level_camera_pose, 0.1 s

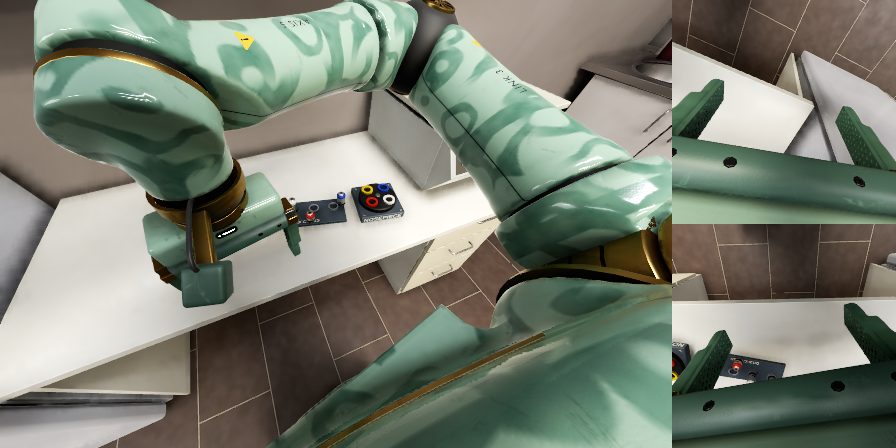R -110 267 135, 0 100 0, -83 0 -56, 110. L -498 257 -60, 0 100 0, -83 0 -56, 110. Base. Head -34 52. Camera 1261, 0 79 61, 100 0 0
R473567284500600500417500444110 L376564235500600500417500444110 B500500500 E500500

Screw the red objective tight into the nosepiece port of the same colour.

R473567285500600500415500447110
